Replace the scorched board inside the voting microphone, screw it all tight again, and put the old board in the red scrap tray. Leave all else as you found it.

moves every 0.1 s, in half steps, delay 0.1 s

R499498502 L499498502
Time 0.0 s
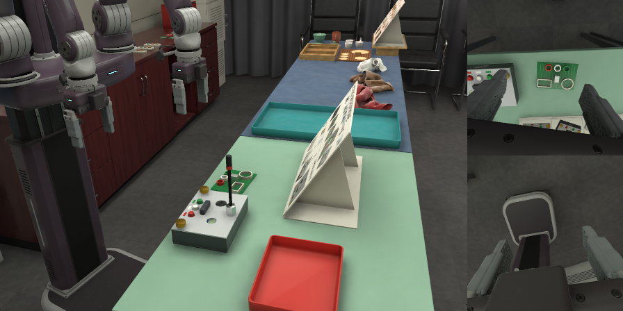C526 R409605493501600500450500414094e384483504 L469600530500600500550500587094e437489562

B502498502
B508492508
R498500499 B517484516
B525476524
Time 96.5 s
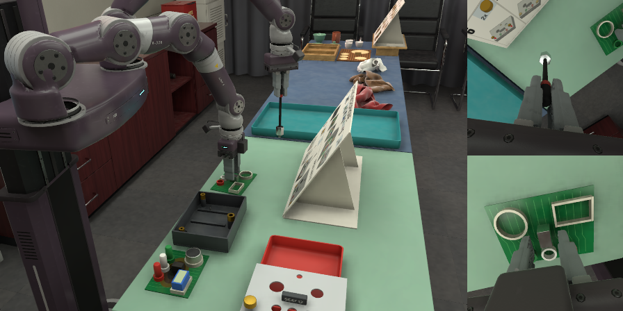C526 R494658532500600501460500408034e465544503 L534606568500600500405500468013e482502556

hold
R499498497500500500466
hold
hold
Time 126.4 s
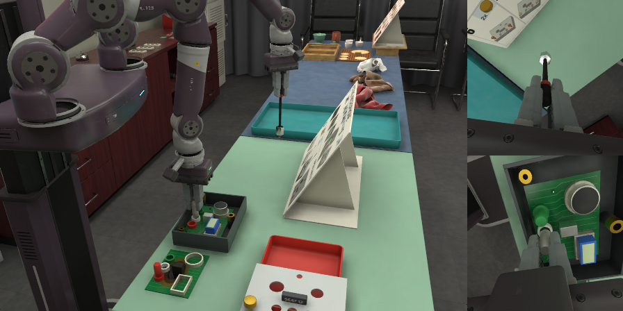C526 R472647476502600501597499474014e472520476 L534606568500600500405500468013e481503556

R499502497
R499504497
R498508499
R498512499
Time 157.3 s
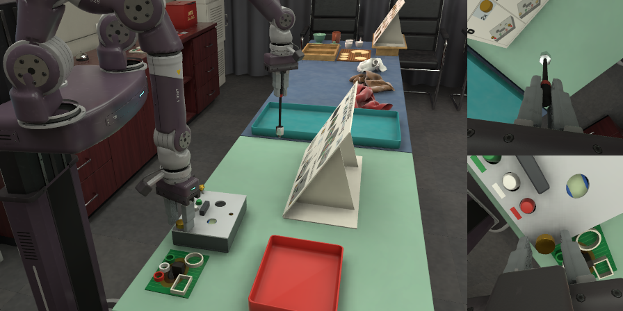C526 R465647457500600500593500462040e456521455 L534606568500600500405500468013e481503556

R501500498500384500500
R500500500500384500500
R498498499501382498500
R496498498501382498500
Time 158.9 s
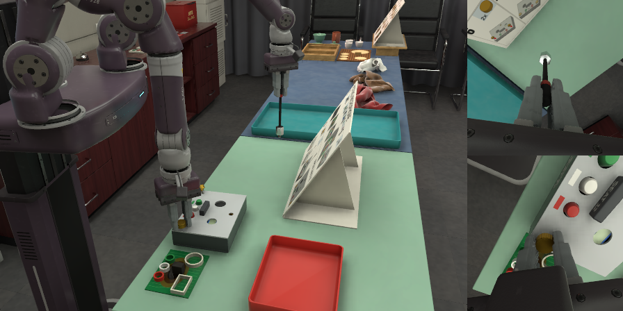C526 R465648456500600501598500522023e456521454 L534606568500600500405500468013e481503556

R499498502500618500500
R499498502498620499500
R499498502500620500500
R500498500500618500500
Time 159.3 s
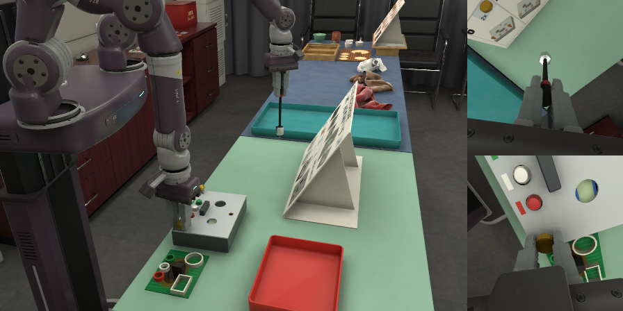C526 R465648456500600500578500437023e456521455 L534606567500600500405500468013e481503556

R500498500500618500500
R500498500500618500500
R500498500500618500500
R500498500500620500500
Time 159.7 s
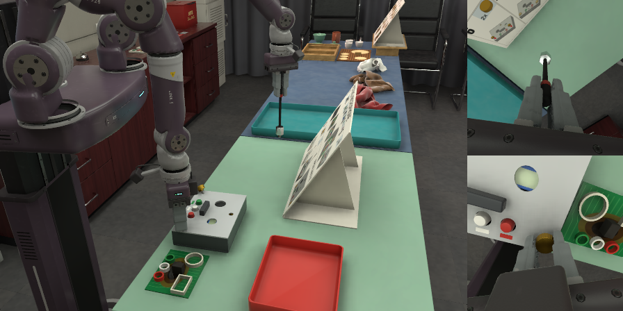C526 R465648456500600501501501400023e457521455 L534606568500600500405500468013e481503556

R500498500498620499500e511498500
R500498500497618501500e509498504
R500498500499618502500e514498502 Le502500501
R500498500500618500500e521498502 Le502502501
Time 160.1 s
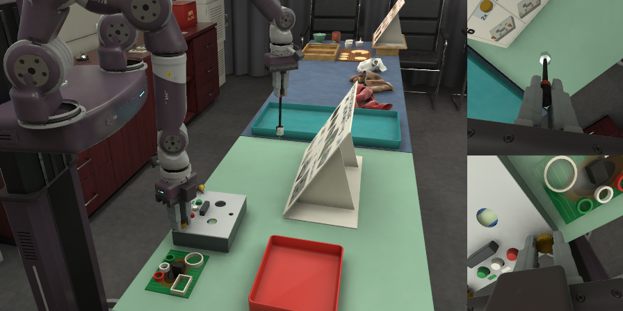C526 R465648456500600500422500437023e460521455 L534606568500600500405500468013e481503556

R498498499500620500500
R498498499498620499500
R498498499498618499500
R498498499500618500500e509500499 Le500502500
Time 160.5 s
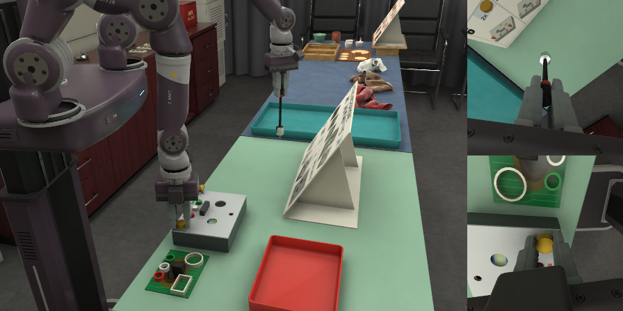C526 R465648457500600500403500522022e462521456 L534606568500600500405500468013e481503556

R496498498500618500500
R496498498499610502500
R496498498499570502500
hold
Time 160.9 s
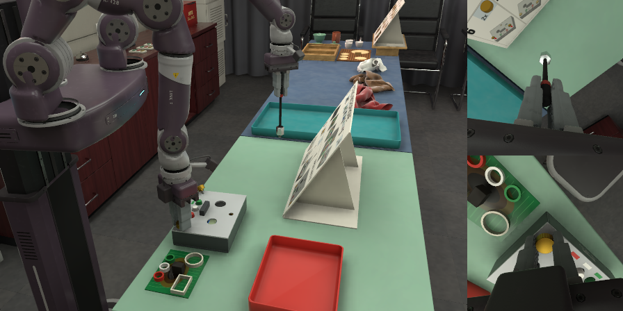C526 R465648456500600500443500582022e464520456 L534606568500600500405500468013e481503556

hold
hold
R496498498500500500518
hold
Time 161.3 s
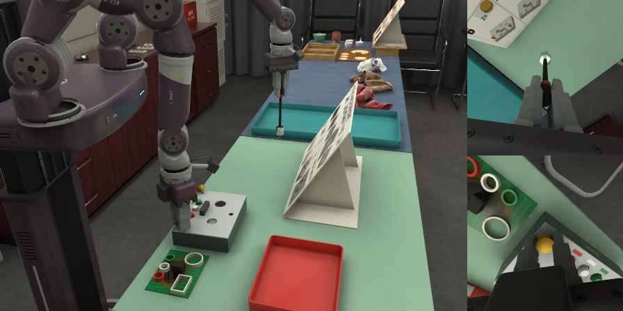C526 R465648456500600500444500583040e464520456 L534606568500600500405500468013e481503556

hold
hold
R498498499500472500500
R498498499500426500500
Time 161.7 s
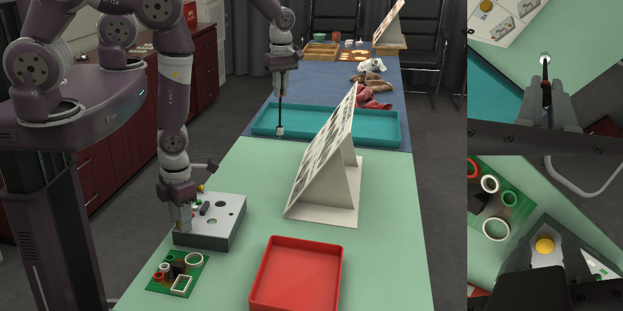C526 R465648456500600500438500578040e464520456 L534606568500600500405500468013e481503556

R498500499502392501500
R498500499502382501500
R496498498503380499500
R496498498501382498500
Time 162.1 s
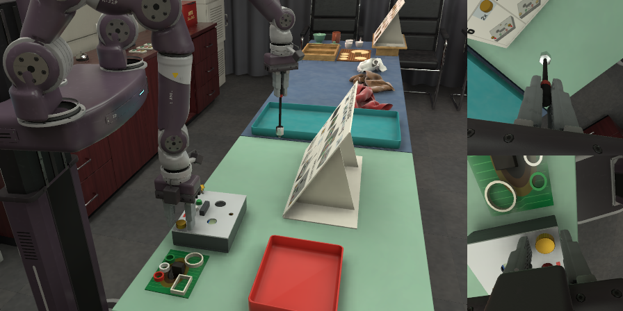C526 R465648457500600501400500505040e463520455 L534606568500600500405500468013e481503556

R498498499501382498500
R498498499500380500500
R499498497500380500500
R498500499500382500500
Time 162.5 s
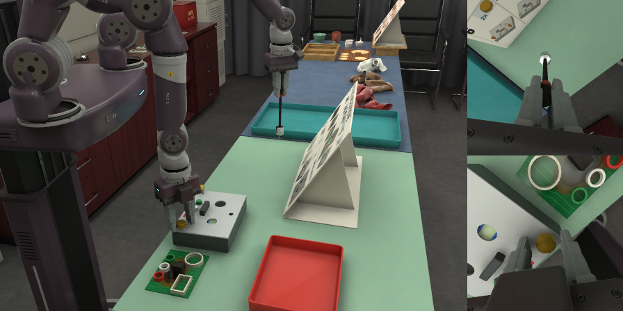C526 R465648457500600500434500425040e458521455 L534606568500600500405500468013e481503556

R498498499500382500500
R499498497500382500500
R499500497502382501500
R498500499502382501500
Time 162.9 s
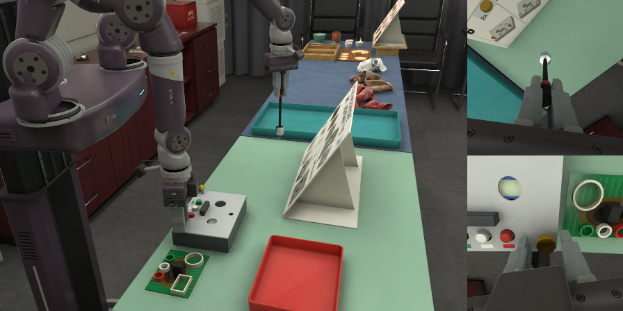C526 R465648457500600501517501401040e457521455 L534606568500600500405500468013e481503556

R496498498500382500500
R499498497501382498500
R498498499501382498500
R498498499500382500500
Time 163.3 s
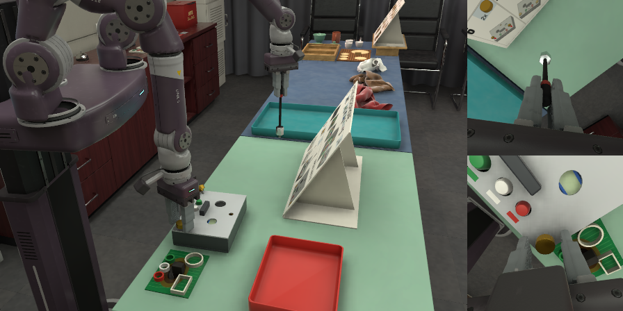C526 R465648457500600501588500452040e456521455 L534606568500600500405500468013e481503556

R499498497500382500500
R499500497500382500500
R498500499501384498500
R498498499501382498500
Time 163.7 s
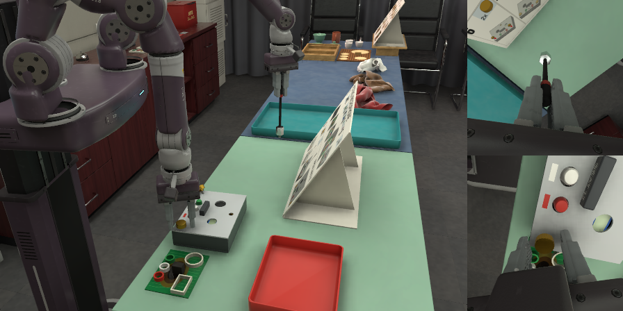C526 R465648456500600501592500538040e456521455 L534606568500600500405500468013e481503556

R498498499500410500460
R498498499500458500500
R498500499500490500500
hold
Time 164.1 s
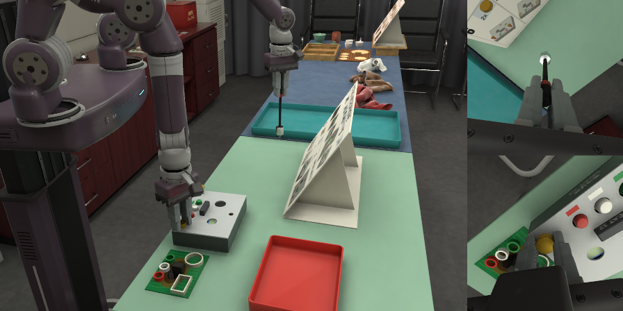C526 R465648456500600500569500573023e456521455 L534606568500600500405500468013e481503556

R498498499501528498500
R498500499500576500500
R498500499500608500500
R498500499500618500500
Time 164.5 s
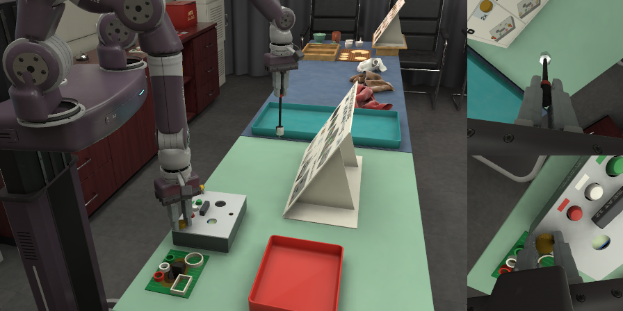C526 R465648456500600500594500533023e456521455 L534606568500600500405500468013e481503556

R498500499500620500500
R498500499500618500500
R498500499500618500500
R498500499500618500500
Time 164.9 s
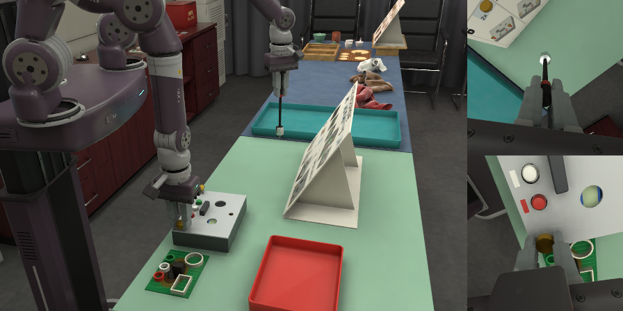C526 R465648456500600501584500446023e456521454 L534606568500600500405500468013e481503555

R498500499499618502500
R498500499499618502500
R497500501500618500500
R497500501498618499500
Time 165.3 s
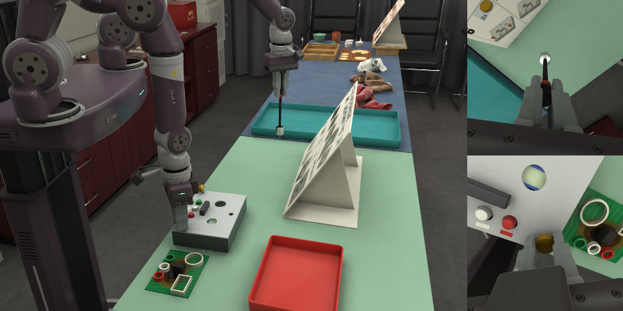C526 R465648456500600501511501401023e457521455 L534606568500600500405500468013e481503555

R497500501498618499500
R497500501500618500500
R498500499499618502500
R498500499499618502500
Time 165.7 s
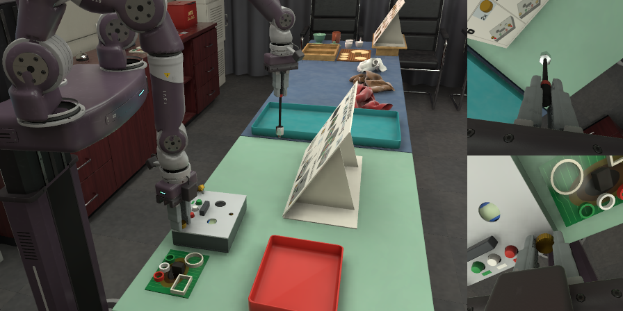C526 R465648456500600500430500429023e456521455 L534606568500600500405500468013e481503556

R498500499500620500500
R498500499500620500500
R498500499500622500500e496502500
R498500499498622499500
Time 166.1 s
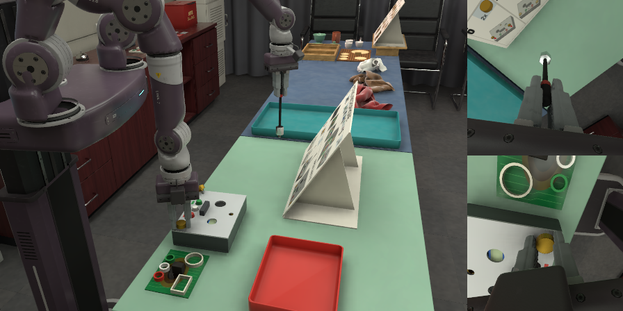C526 R465648456500600500401500510024e455521454 L534606568500600500405500468013e481503556

R498500499497620501500e501502503
R496500498499620502500
R496500498500600500500
R496500498500550500500
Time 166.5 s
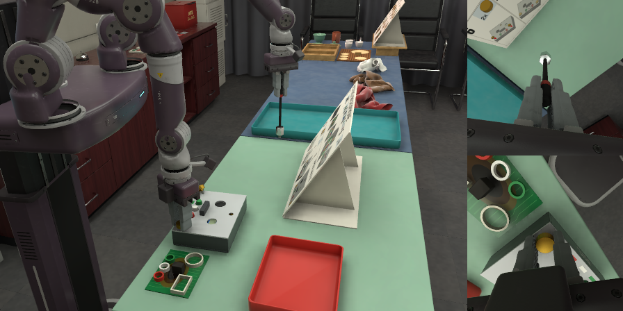C526 R465648456500600500439500579023e455521454 L534606568500600500405500468013e481504555

Re534498508
R496500500e532498507
Re532498507
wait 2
R496500500500502500518
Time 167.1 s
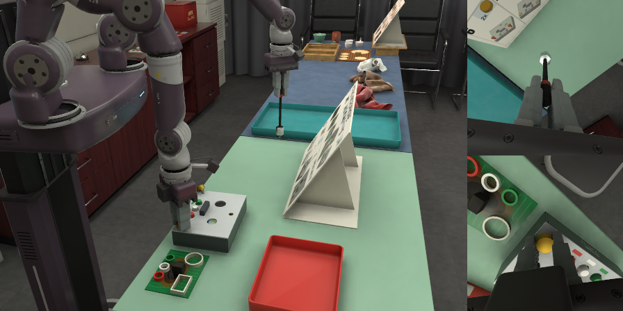C526 R465648456500600500444500583022e455521455 L534606568500600500405500468013e481504555

hold
hold
hold
R499488497500478500500
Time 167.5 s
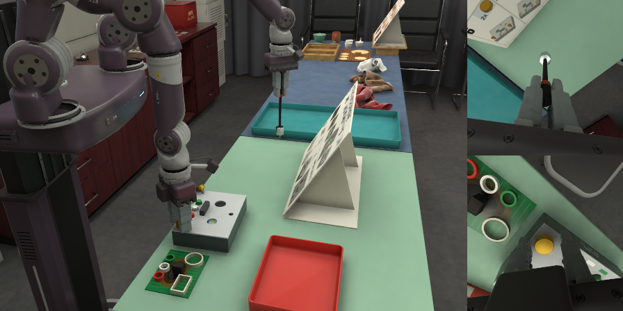C526 R465648457500600500444500583040e455521455 L534606568500600500405500468013e481504555

R499470497500442500500
R499462502500412500500
R501466509502394501500e489472506 Le500498500
R502478516502388501500e479482509
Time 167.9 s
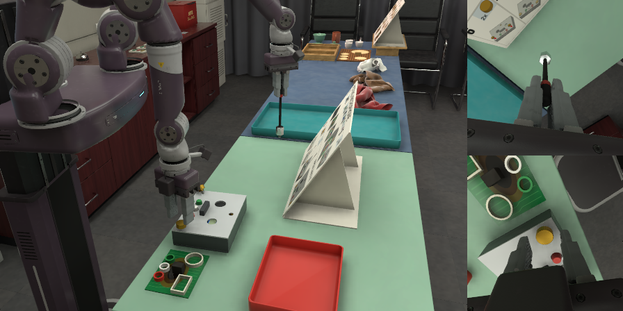C526 R465641457500600500407500538040e455515455 L534606568500600500405500468013e481504555

R503488519500388500500e477494512 Le500500500
R505494524500388500500e480502516 Le500498500
R506498526502388501500e489504517 Le502498501
R506500526502388501500e499502517
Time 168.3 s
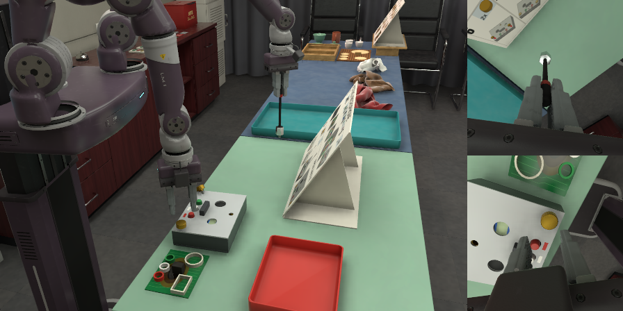C526 R467640463500600500410500455040e451514459 L534606568500600500405500468013e481503556

R508500527502388501500e499504517 Le502498501
R505500528502388501500
R505500528502386501500
R506500526503388499500
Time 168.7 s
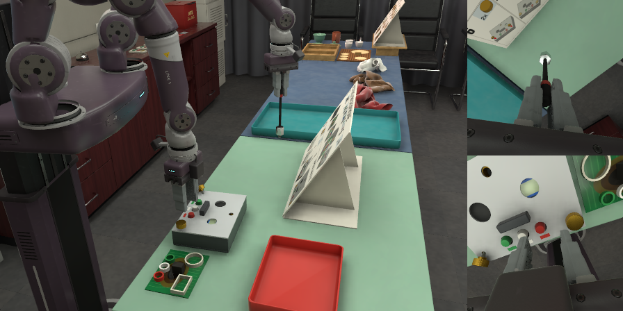C526 R468640469500600500475500403040e451515463 L534606568500600500405500468013e481503556

R506500526503388499500
R504500528500386500500
R505500528500386500500
R508500527502388501500
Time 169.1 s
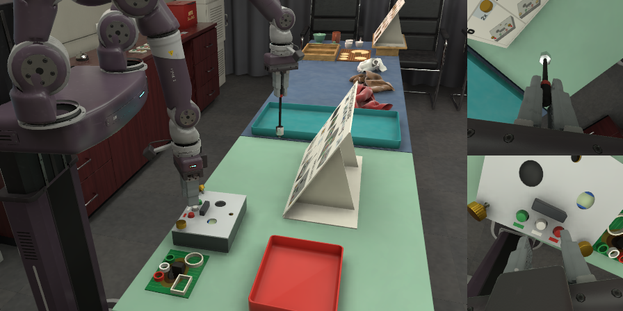C526 R470640475500600500556500417040e451516467 L534606568500600500405500468013e481503556

R506500526502388501500
R504500526502388501500
R506500526503388499500
R506500526503386499500
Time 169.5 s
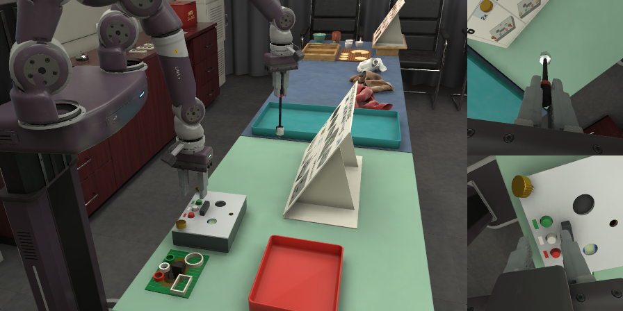C526 R472641482500600500599500487040e452517471 L534606568500600500405500468013e481503556

R506500526502386501500
R505500528500388500500
R505500528501388498500e494508515 Le500500500
R506500526503388499500e495508511
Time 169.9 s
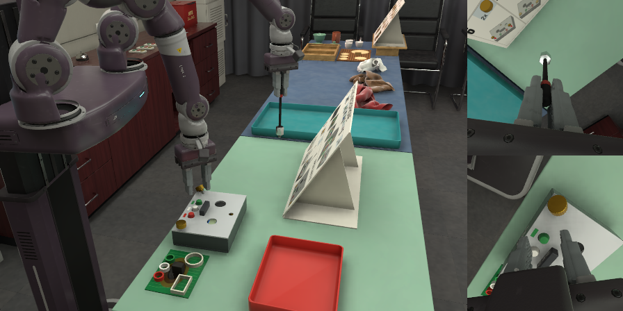C526 R473641488500600500575500566040e451518475 L534606568500600500405500468013e481503556

R506500526502388501500e499508513 Le500500500
R506500526502390501500
R505500524502394501500
R505498519503422499500
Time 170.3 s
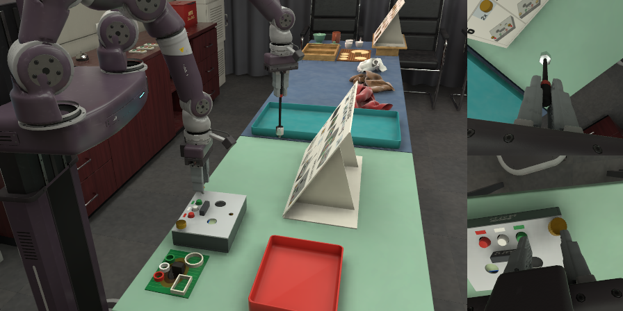C526 R475641494500600500502500600040e451520478 L534606568500600500405500468013e481503556

R501498509500462500500
hold
hold
hold
hold
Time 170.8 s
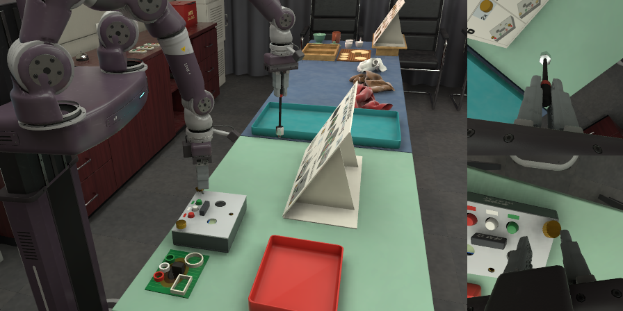C526 R475641495500600500486500599040e451520479 L534606568500600500405500468013e481503556

R498498499501530498500
R496496498501558498500
R497496497500570500500
R497496497500572500500
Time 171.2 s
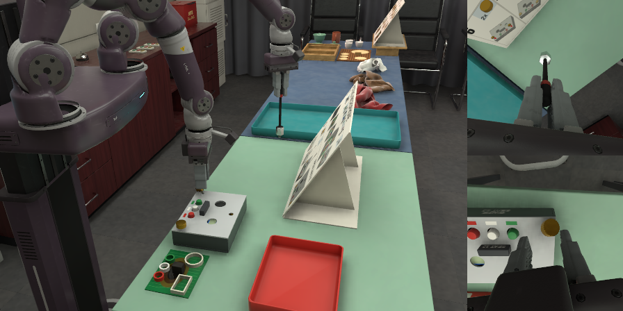C526 R475641495500600500520500598040e451520479 L534606568500600500405500468013e481503556

R498498499500574500500
R498496499498572499500
R496496498497566497500
R494496500496556494500
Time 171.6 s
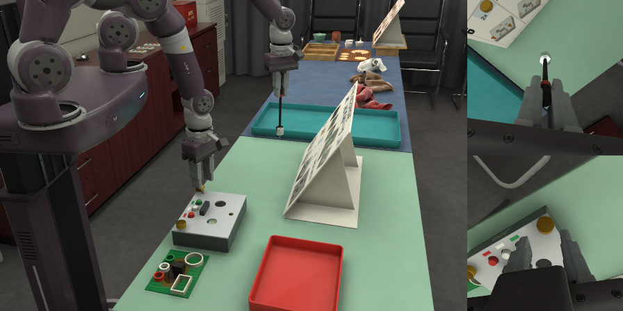C526 R475640495501600499567500574040e451519479 L534606568500600500405500468013e481503556

R491494505486534487500
R489492511475512481500
R488490512473502478500
R491492511473500476500
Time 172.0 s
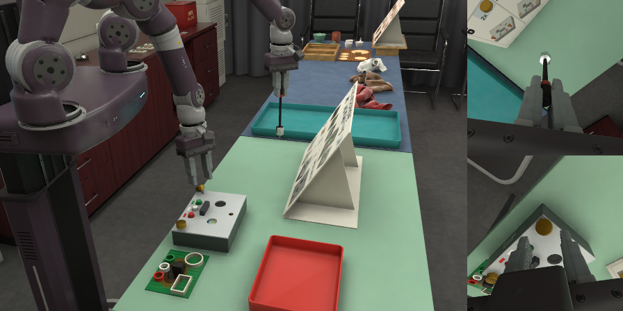C526 R473639497512598484577501563040e444520484 L534606568500600500405500468013e481503556

R495504507476500479500
R497518503483500484500
R499526497
R500528494499500497500
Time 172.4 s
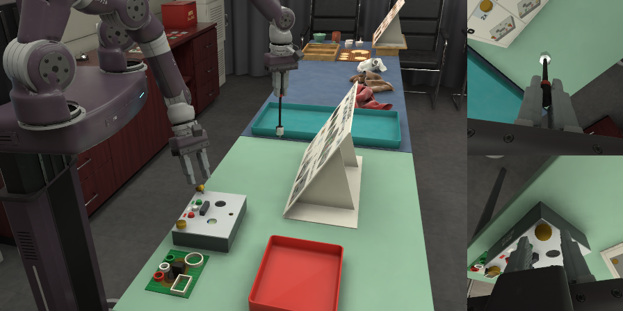C526 R473642498523593472578500563040e439527489 L534606568500600500405500468013e481503555

R501526492
R502522490
R500512494
R499502497500500500460
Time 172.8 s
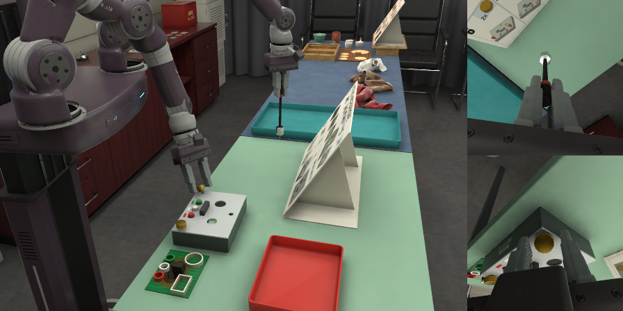C526 R474647497523593472578500563040e440531489 L534606568500600500405500468013e481503555

hold
hold
hold
R498498499502500501500
R498494499508500506500
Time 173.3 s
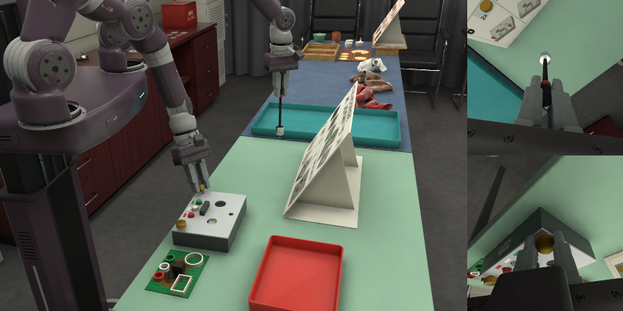C526 R474647497522593472578500563023e441531489 L534606568500600500405500468013e481503555

R499492497516500513500
R497492497521500517500
R497496497524500521500
R498496499526500522500
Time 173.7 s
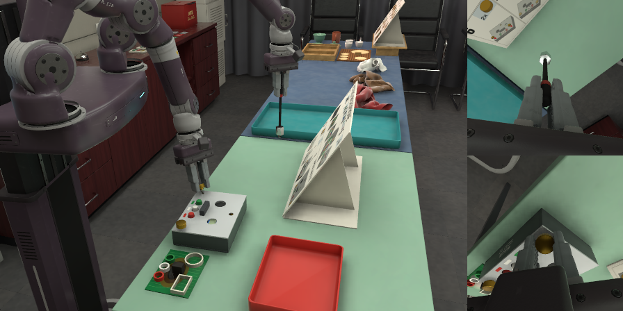C526 R474646497511598486577500563023e446526486 L534606568500600500405500468013e481503555

R499496497525500519500
R497496497525500519500e545488476
R499498497525500519500
R499498497526500520500
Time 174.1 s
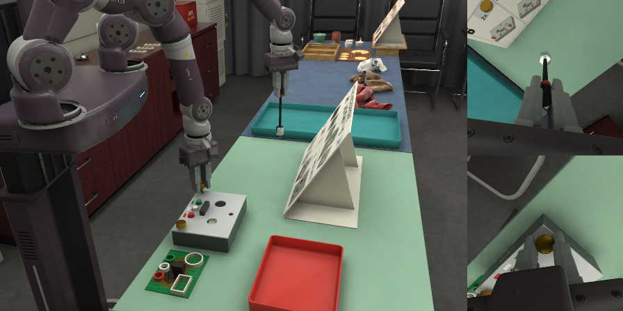C526 R474646496497600504578500563023e456523480 L534606568500600500405500468013e482502556

R499498497526500520500
R498496499526500520500
R498498499525500519500
R499502497520500515500
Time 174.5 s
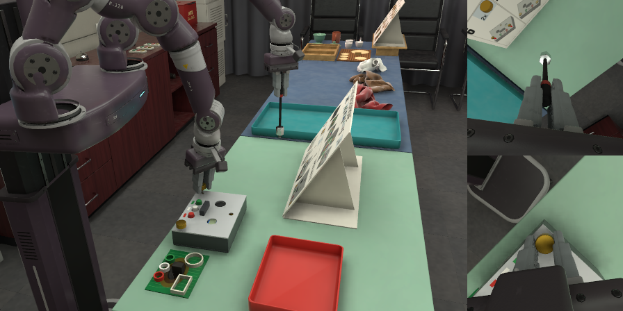C526 R475646496482596522578500563023e458527471 L534606568500600500405500468013e482503556

R499504497513500510500
R499506497507500505500
hold
hold
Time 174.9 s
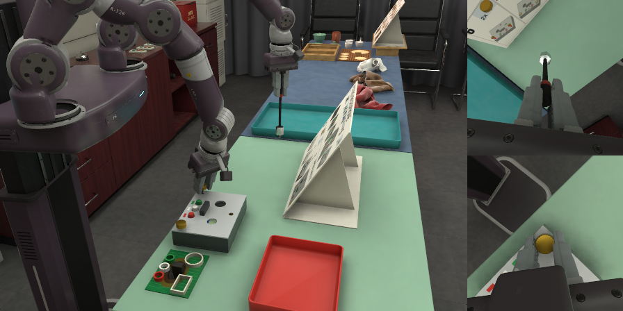C526 R475646496476593529578500563023e460530468 L534606568500600500405500468013e482503556

R499500497
R499498497
R500496494
R500496489
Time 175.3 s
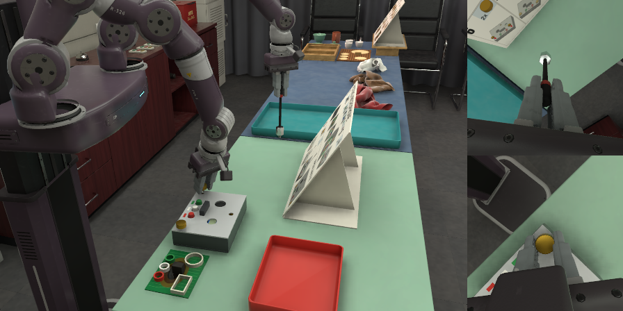C526 R475645496477593528578500563023e460529468 L534606568500600500405500468013e482503556

R499498491
R498500495
R499502497
R499504497
